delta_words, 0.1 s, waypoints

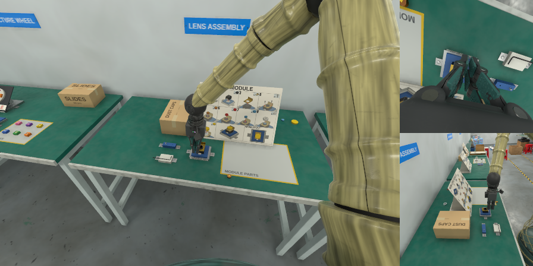R -18 589 583, -1 100 0, -99 0 17, 5. Base. Camera 668, 0 65 76, 100 0 0

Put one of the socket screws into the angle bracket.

R down 5 tipright 1 close 5 B500500500
